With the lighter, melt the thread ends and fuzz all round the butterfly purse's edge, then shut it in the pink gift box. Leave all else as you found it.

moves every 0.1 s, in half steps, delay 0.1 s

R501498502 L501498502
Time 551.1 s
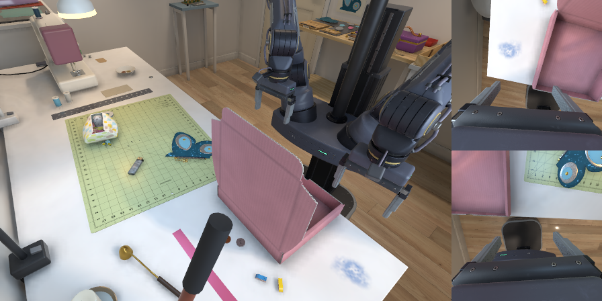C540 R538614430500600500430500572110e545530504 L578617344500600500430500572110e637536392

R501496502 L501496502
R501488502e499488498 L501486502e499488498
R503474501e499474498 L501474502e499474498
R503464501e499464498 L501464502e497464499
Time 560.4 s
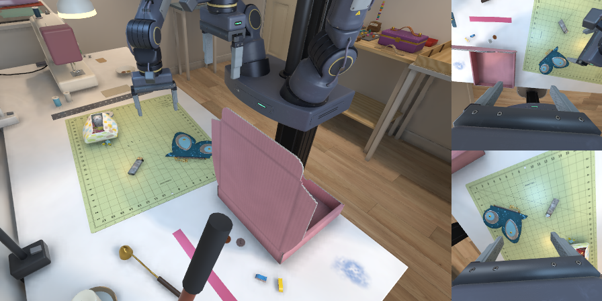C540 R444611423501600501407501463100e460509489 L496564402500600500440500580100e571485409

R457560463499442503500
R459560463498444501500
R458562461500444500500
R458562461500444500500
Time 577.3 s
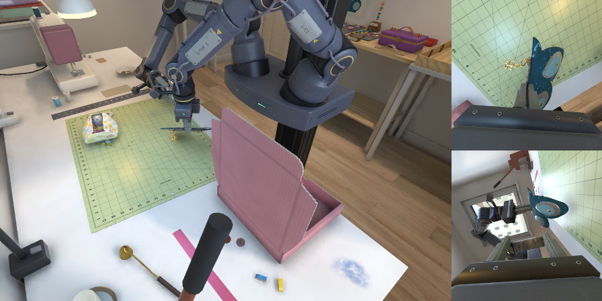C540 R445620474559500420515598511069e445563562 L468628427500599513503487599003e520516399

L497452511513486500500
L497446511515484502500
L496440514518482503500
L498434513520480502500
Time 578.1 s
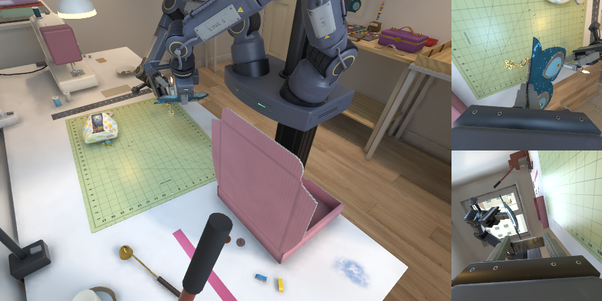C540 R445620474559500420515598511069e445563562 L466602433491593536477462590003e535507393

L497430511521474508500
L499432511521476508500
L499436509519478509500
L500442508518478509500
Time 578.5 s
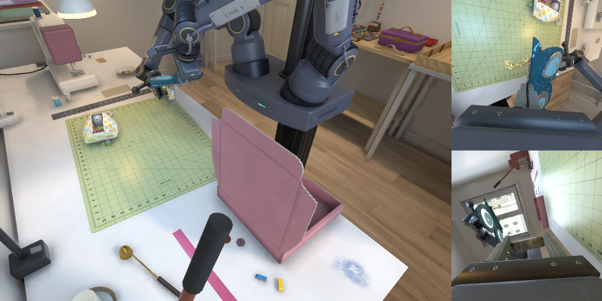C540 R445620474559500420515598511069e445563562 L465587435477585548463447576003e545502391

L502448508516480510500
L502456506513484508500
L502462506511488507500
L504472505508490506500e521498493
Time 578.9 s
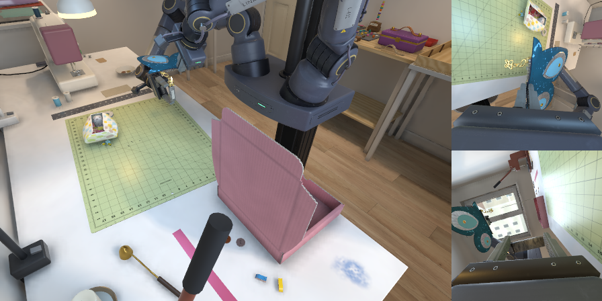C540 R445620474559500420515598511069e445563562 L465577436466578552457438566003e554498391

L506480505508492504500
L505488503505496503500
L505492503
L505496503501500502500
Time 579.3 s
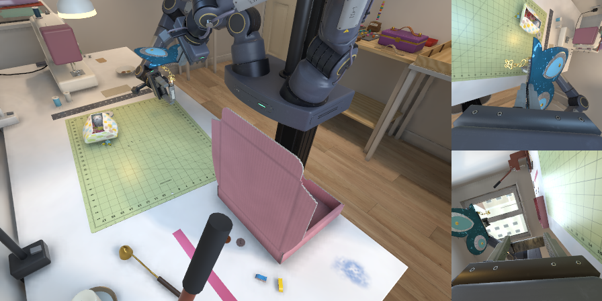C540 R445620474559500420515598511069e445563562 L465573437461574554456433560003e558498390

L507498502
L507498502
hold
hold
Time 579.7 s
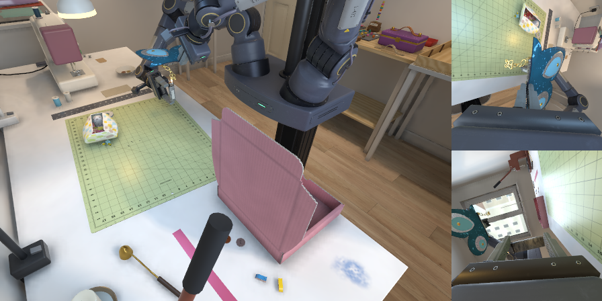C540 R445620474559500420515598511069e445563562 L466573438460574554456433560003e559497390

L504498501
hold
hold
hold
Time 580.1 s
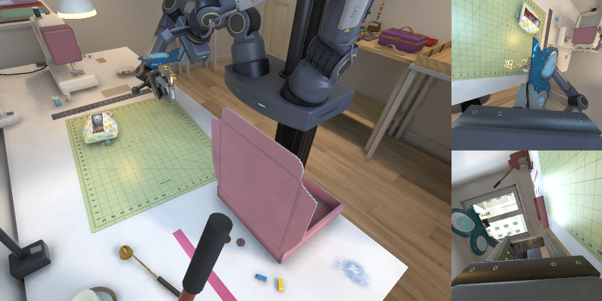C540 R445620474559500420515598511069e445563562 L466573438460574554456433560003e559497390

hold
R522488485497500497500
R544474465492500494500
R569460445487500492500
R590450432484500488500
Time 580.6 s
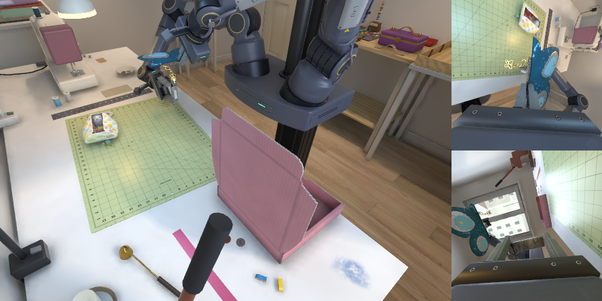C540 R449618471559496420517598508069e445563562 L466573438460574554456433560003e559497390

R594448426483500486500
R598446423481500485500
R593444429481500487500
R579440438484500488500
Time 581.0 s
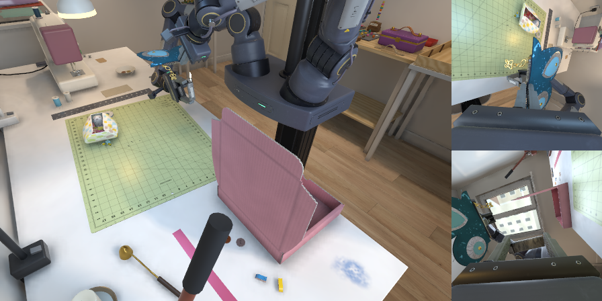C540 R469607455558479421527596495069e444569560 L466573438460574554456433560003e559497390

R551432455486500490500
R528426468486500490500
R510440484489500493500
R502456493494500495500
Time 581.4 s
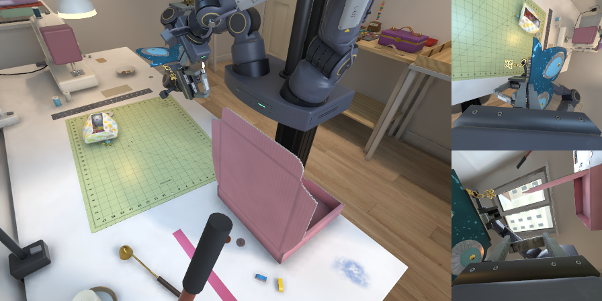C540 R481592444556466425535592484069e442574556 L466573438460574554456433560003e559497390

R499474498
R502492499
hold
hold
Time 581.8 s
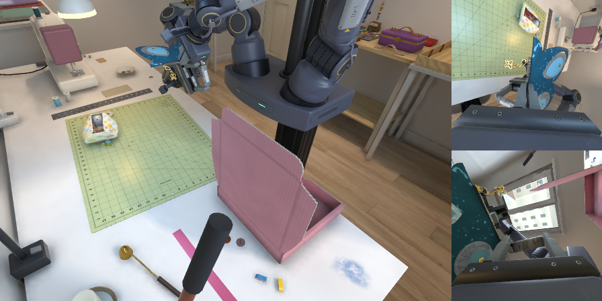C540 R481587443555463425537591482069e442573556 L466573438460574554456433560003e559497390

R494490495
R487482493
R489486497
R495492506
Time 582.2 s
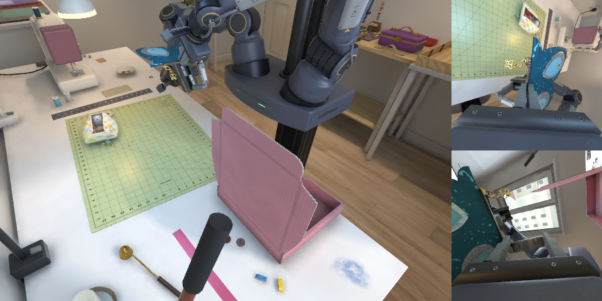C540 R479584442555463425537591482069e441571556 L466573438460574554456433560003e559497390

R499494509498502501500
R499496509
R499498509
R500498508
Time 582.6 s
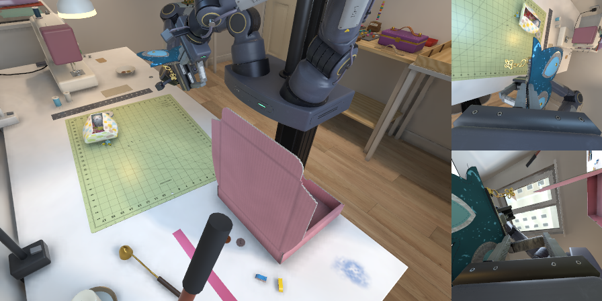C540 R478584444555462425537591481069e442570557 L466573438460574554456433560003e559497390

R503498510
R505498511
R505498511
R504498511
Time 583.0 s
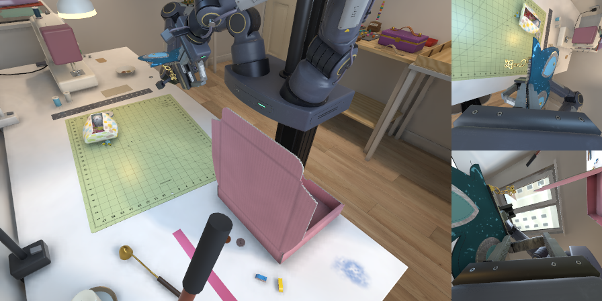C540 R478584446555463425537591481069e443569559 L466573438460574554456433560003e559497390

R504498511
R504498511
R504496511
R504498511
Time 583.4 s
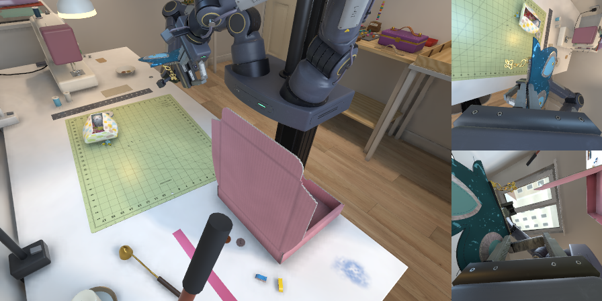C540 R478583448555463425537591481069e444568561 L466573438460574554456433560003e559497390

R502498512
R500498513
R502498512500498500500
R502498512
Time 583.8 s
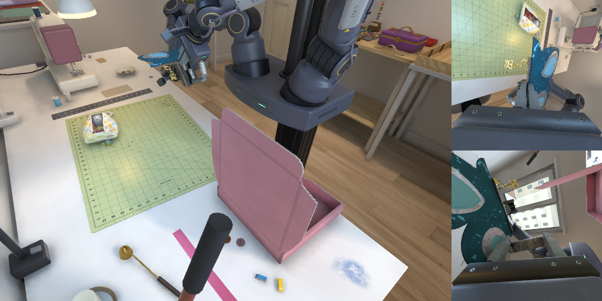C540 R478583451555462425537591481069e445567563 L466573438460574554456433560003e559497390

R500500513
R500498513
R499498511
R499498511
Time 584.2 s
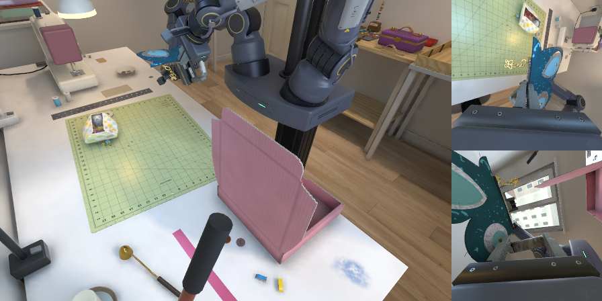C540 R477583454555462426537591481069e446565565 L466573438460574554456433560003e559497390

R497498509
R499498509
R498498507
R500500506
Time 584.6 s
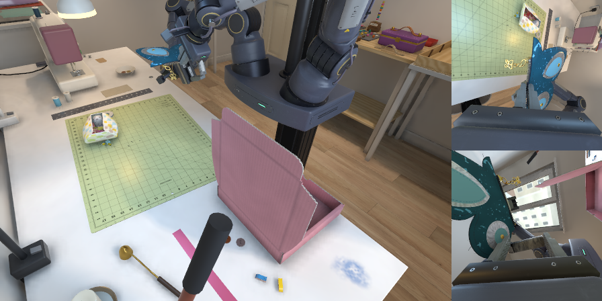C540 R476583456555462426537591482069e447564566 L466573438460574554456433560003e559497390

R499500504
R499498504
R499498504
R500498506
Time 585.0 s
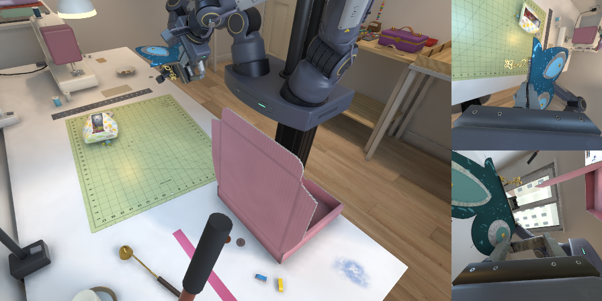C540 R476583457555462426537591482069e447564567 L466573438460574554456433560003e559497390

R498498507
R496498508
R496500508
R496500508
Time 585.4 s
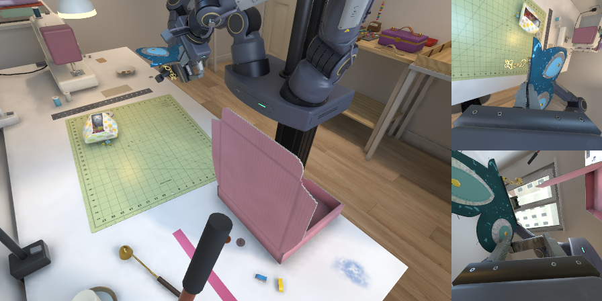C540 R474583458555462426537591481069e448563568 L466573438460574554456433560003e559497390

R494498506
R494498506
R494498506
R494500506
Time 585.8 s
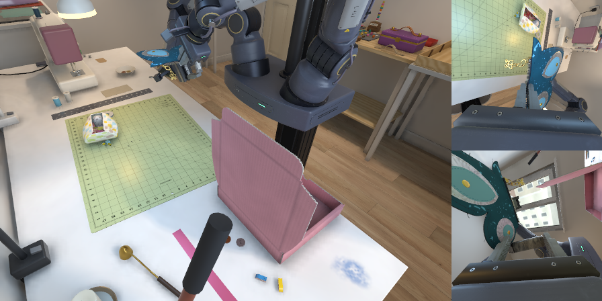C540 R473583460555462426537591482069e449562568 L466573438460574554456433560003e559497390

R494500506
R495498504
R494498502
R492498502
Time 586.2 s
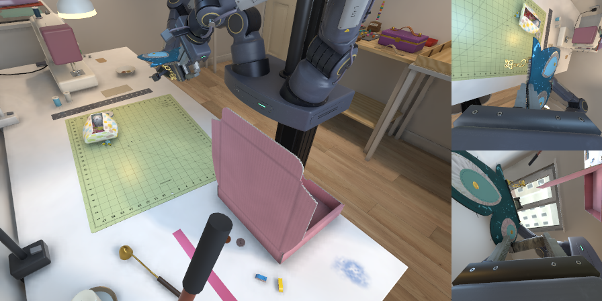C540 R471583461555462426537591481069e449561569 L466573438460574554456433560003e559497390

R492500502
R492500502
R494498502
R494498502
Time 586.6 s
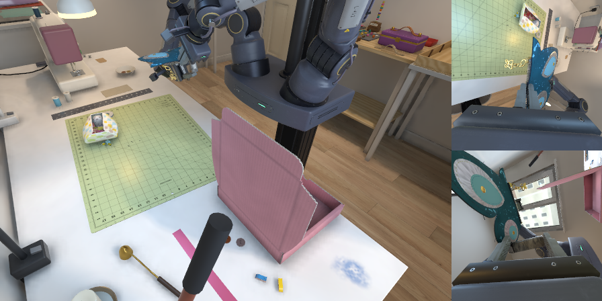C540 R469583462555462426537591481069e449561568 L466573438460574554456433560003e559497390

R492498502
R492500500
R494500500
R496498499
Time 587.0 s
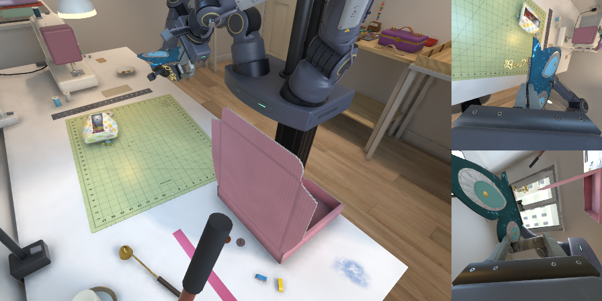C540 R466583462555462426537591481069e449561568 L466573438460574554456433560003e559497390

R494498500
R494500500
R495500504
R499498509e507506510
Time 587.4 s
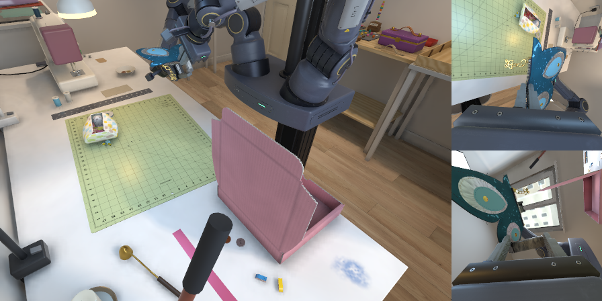C540 R464583462555462426537591481069e448561568 L466573438460574554456433560003e559497390

R502498508e507504508 Le498500501
hold
hold
hold
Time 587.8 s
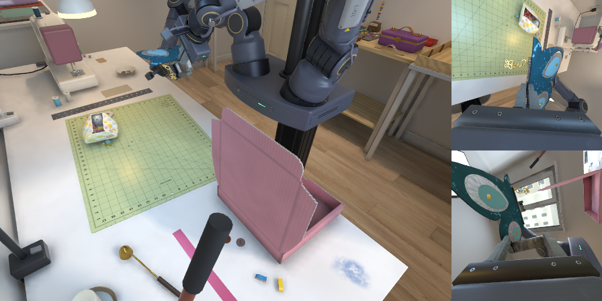C540 R464583463555463426537591481069e449561569 L466573438460574554456433560003e559497390

hold
hold
hold
R507498496
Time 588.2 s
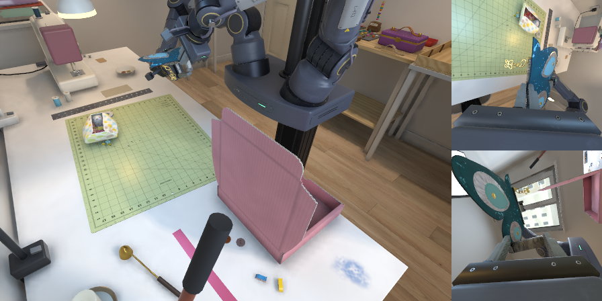C540 R464583463555462426537591481069e449561569 L466573438460574554456433560003e559497390

R510498491
R506498492
R499498496
R493500498
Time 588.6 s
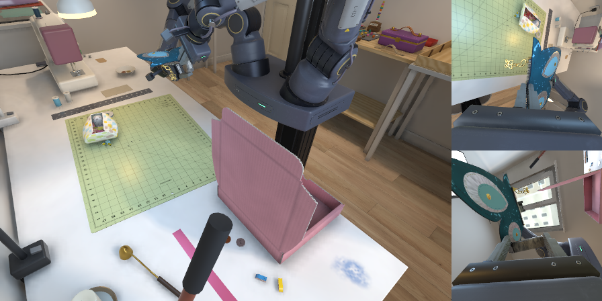C540 R465583462555462426537591481069e449562568 L466573438460574554456433560003e559497390

R493500498
R494500495
R494498495
R495498497
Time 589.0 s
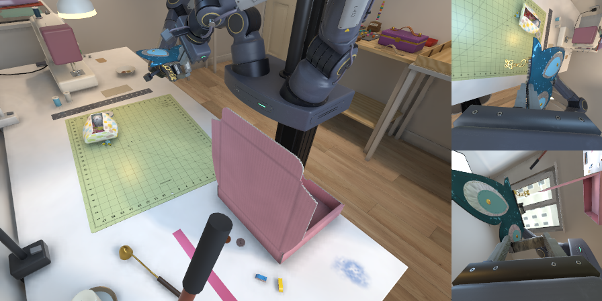C540 R463584461555462426537591481069e448562568 L466573438460574554456433560003e559497390

R495498497
R494500495
R494500495
R494500495
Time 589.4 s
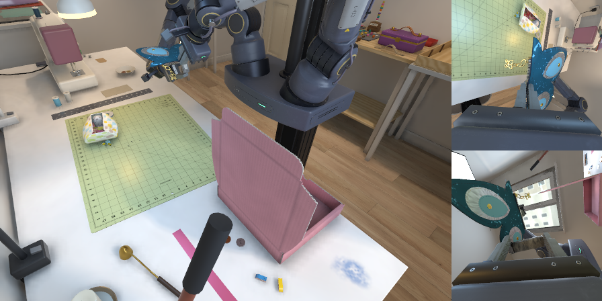C540 R461584460555462426537591481069e447562567 L466573438460574554456433560003e559497390

R496498495
R496498495
R496498495
R496498495
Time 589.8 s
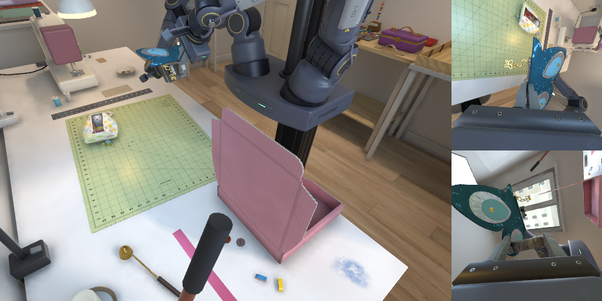C540 R460584459555462426537591481069e447562565 L466573438460574554456433560003e559497390

R496500495
R499500496
R499498496
R498498494
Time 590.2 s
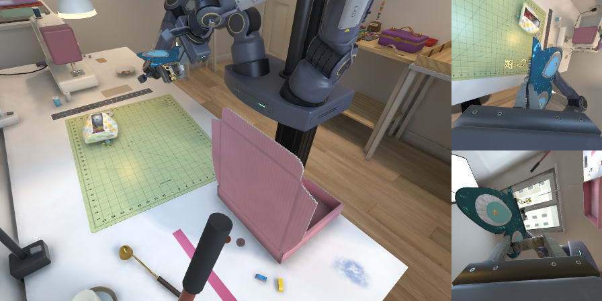C540 R458584458555462426537591481069e446563564 L466573438460574554456433560003e559497390

R498500494
R498500494
R498498494
R498498494
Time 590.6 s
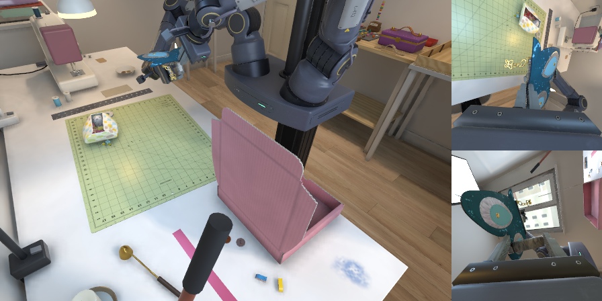C540 R457584457555462426537591481069e445563563 L466573438460574554456433560003e559497390

R498498492
R498498492
R498500492
R498500492
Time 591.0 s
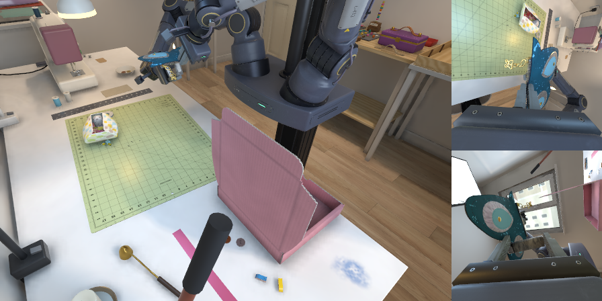C540 R456584456555462426537591482069e445564562 L466573438460574554456433560003e559497390

R498498492
R498498492
R500498492
R500498492
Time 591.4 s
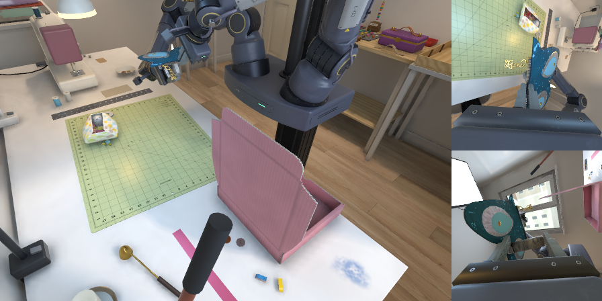C540 R455584454555462426537591481069e444564561 L466573438460574554456433560003e559497390

R500498492
R500498492
R499500490
R499500490
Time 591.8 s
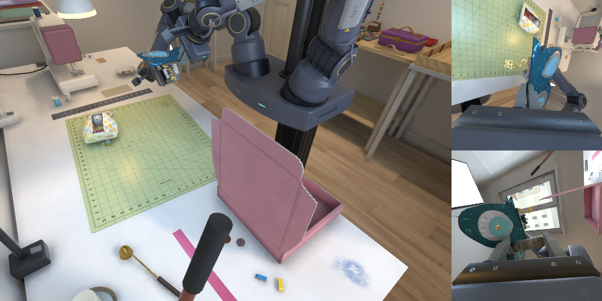C540 R454584452555462426537591481069e443565559 L466573438460574554456433560003e559497390

R499498490
R500498492
R501498491
R501498489
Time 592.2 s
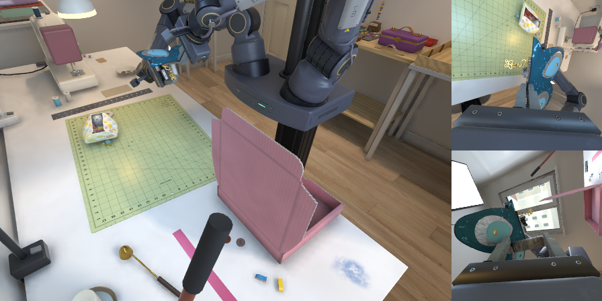C540 R454584450555462426537591481069e442565557 L466573438460574554456433560003e559497390

R501498489
R503500491
R504498492
R506498494
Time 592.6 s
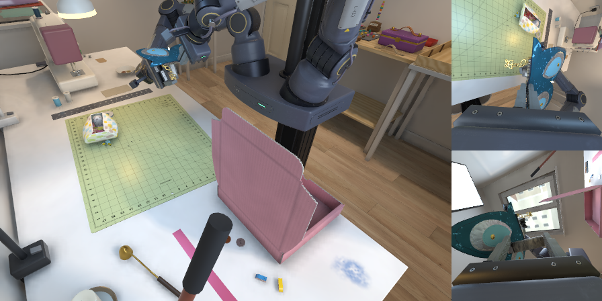C540 R454584448555462426537591481069e441566556 L466573438460574554456433560003e559497390

R508498498
R506498505
R503498510
R501500510
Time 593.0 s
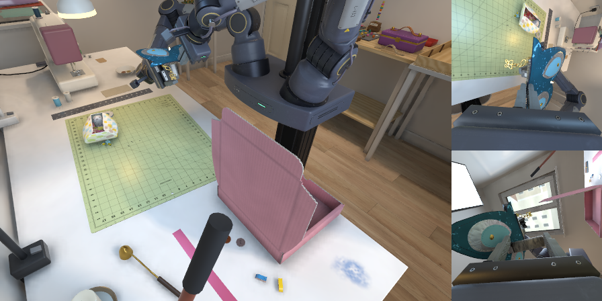C540 R454584448555462426537591481069e441566556 L466573438460574554456433560003e559497390

R499500509
R496498508
R496498508
R498500507
